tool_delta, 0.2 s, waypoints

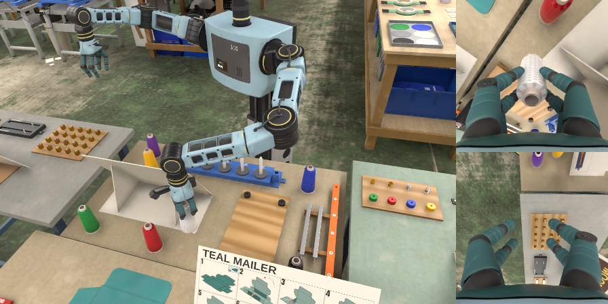R -582 558 1247, 0 100 0, -29 0 -96, 49, tips 19 -33 131, 19 33 131, -19 33 131, -19 -33 131. L -191 788 668, 0 100 0, -42 -1 91, 21, tips 19 19 130, 19 -19 131, -19 -19 130, -19 19 130. Base. Camera 968, -4 64 77, 100 7 0

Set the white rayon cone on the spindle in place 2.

R501500500500500500501t500500500i500500500m500500500r500500500 L499500500500500500485t499483493i500528486m500526488r500473488 B500499503
